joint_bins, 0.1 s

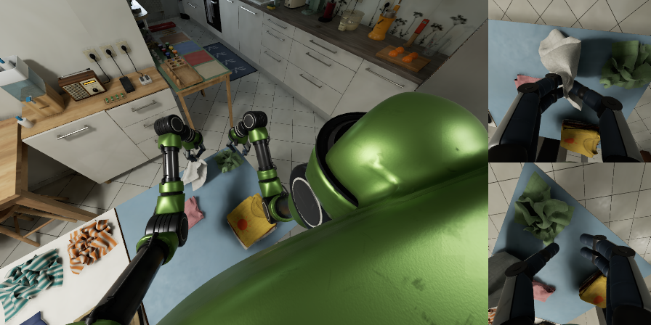R joints 19 8 118 35 -101 134, 502 -299 977, 0 0 -100, -74 -67 0, 31, tips 0 -25 146, 12 24 147, -12 23 147. L joints -30 35 81 28 -97 128, 580 -103 997, 1 13 -99, 1 -99 -13, 0, tips 0 6 143, 12 -7 145, -12 -7 145. Torso joints 658. Base. Camera 91 -42 1649, 43 -30 -85, -58 -82 0

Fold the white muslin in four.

128 128 128 128 128 128 63 128 128 128 128 128 128 128 128 128 129 129 132 130 126 131 0 128 128 128 128 128 128 128 128 128 128 128 128 128
